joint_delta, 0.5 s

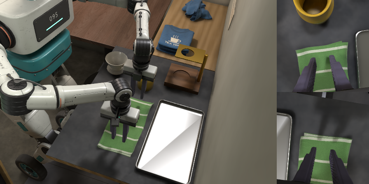R joints 96 31 -105 81 -83 79 -49, 536 -174 65, 1 0 -100, -99 -15 -1, 32. L joints 87 18 -91 82 87 -88 -18, 500 60 67, 0 0 -100, 99 13 0, 32. Torso joints 286. Base. Camera 808 -726 969, -25 64 -72, 90 44 8

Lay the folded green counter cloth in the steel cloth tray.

R515589472704466472614500 L479528491660477506634500 T501
